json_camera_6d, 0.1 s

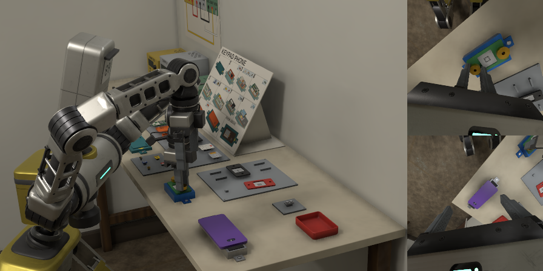R -38 48 1649, 5 93 36, 24 -36 90, 110. L -61 140 1952, 5 93 36, 43 -35 83, 23. Base. Camera 873, -5 -93 -36
{"right": {"position": [-0.038, 0.048, 1.649], "rotation": [-0.970, -0.040, 0.238, 0.236, -0.362, 0.902], "gripper": 0.110}, "left": {"position": [-0.061, 0.140, 1.952], "rotation": [-0.901, -0.114, 0.418, 0.430, -0.345, 0.834], "gripper": 0.023}, "base": [0.000, 0.000, 0.000]}

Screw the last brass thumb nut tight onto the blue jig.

{"right": {"position": [-0.038, 0.048, 1.649], "rotation": [-0.970, -0.040, 0.238, 0.236, -0.362, 0.902], "gripper": 0.110}, "left": {"position": [-0.061, 0.140, 1.952], "rotation": [-0.601, -0.261, 0.756, 0.798, -0.253, 0.547], "gripper": 0.000}, "base": [0.000, 0.000, 0.000]}
